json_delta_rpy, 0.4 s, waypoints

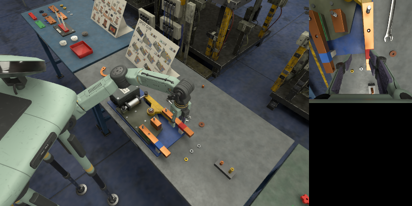R 391 -559 137, -1 1 -100, 78 -63 -1, 48. Base. Camera -184 -598 1005, 60 17 -79, 28 -96 0

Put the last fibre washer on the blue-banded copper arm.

{"arm": {"position": {"x": 43.3, "y": -38.2, "z": -7.4}, "rotation": {"roll": -0.1, "pitch": -0.6, "yaw": -1.6}}, "base": {"forward": 0.0, "left": -0.1, "turn_left": 0.0}}
